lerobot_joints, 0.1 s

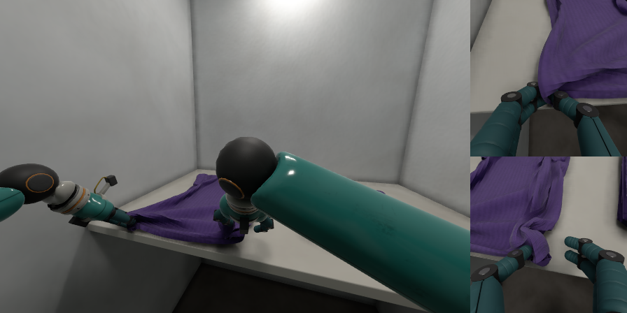R joints 53 13 -47 97 6 -91 150, 539 18 73, 67 3 -74, 3 -100 -1, 48, tips 0 -33 145, 12 31 146, -12 32 146. L joints 26 36 0 89 -136 63 -100, 591 353 26, 66 -20 -72, -28 -96 1, 0, tips 0 5 146, 12 -4 148, -12 -6 147. Torso joints 480. Base. Head 5 10. Camera 201 8 292, 98 9 -17, 9 -100 0
{"right_j1.pos": 53.2, "right_j2.pos": 13.0, "right_j3.pos": -47.0, "right_j4.pos": 96.6, "right_j5.pos": 6.0, "right_j6.pos": -91.1, "right_j7.pos": 150.4, "right_grip.pos": 38, "right_thumb_x.pos": 0.0, "right_thumb_y.pos": -33.3, "right_thumb_z.pos": 145.0, "right_index_x.pos": 11.5, "right_index_y.pos": 31.2, "right_index_z.pos": 146.2, "right_middle_x.pos": -11.5, "right_middle_y.pos": 31.6, "right_middle_z.pos": 146.1, "left_j1.pos": 26.2, "left_j2.pos": 36.0, "left_j3.pos": 0.5, "left_j4.pos": 89.4, "left_j5.pos": -136.1, "left_j6.pos": 62.8, "left_j7.pos": -100.1, "left_grip.pos": 0, "left_thumb_x.pos": 0.0, "left_thumb_y.pos": 4.7, "left_thumb_z.pos": 146.3, "left_index_x.pos": 11.5, "left_index_y.pos": -4.1, "left_index_z.pos": 147.7, "left_middle_x.pos": -11.5, "left_middle_y.pos": -6.1, "left_middle_z.pos": 147.0, "t1.pos": 480.2, "forward.pos": 0.0, "left.pos": 0.0, "turn_left.pos": 0.0, "pan.pos": 5.0, "tilt.pos": 10.0}

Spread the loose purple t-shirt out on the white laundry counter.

{"right_j1.pos": 53.2, "right_j2.pos": 13.0, "right_j3.pos": -47.1, "right_j4.pos": 96.6, "right_j5.pos": 6.0, "right_j6.pos": -91.1, "right_j7.pos": 150.4, "right_grip.pos": 38, "right_thumb_x.pos": 0.0, "right_thumb_y.pos": -32.9, "right_thumb_z.pos": 145.0, "right_index_x.pos": 11.5, "right_index_y.pos": 31.5, "right_index_z.pos": 146.3, "right_middle_x.pos": -11.5, "right_middle_y.pos": 32.2, "right_middle_z.pos": 145.9, "left_j1.pos": 26.2, "left_j2.pos": 36.0, "left_j3.pos": 0.5, "left_j4.pos": 89.4, "left_j5.pos": -136.1, "left_j6.pos": 62.8, "left_j7.pos": -100.0, "left_grip.pos": 0, "left_thumb_x.pos": 0.0, "left_thumb_y.pos": -28.9, "left_thumb_z.pos": 122.6, "left_index_x.pos": 11.5, "left_index_y.pos": 23.3, "left_index_z.pos": 131.0, "left_middle_x.pos": -11.5, "left_middle_y.pos": 20.3, "left_middle_z.pos": 131.7, "t1.pos": 480.2, "forward.pos": -0.2, "left.pos": 0.1, "turn_left.pos": 0.0, "pan.pos": 5.1, "tilt.pos": 9.9}
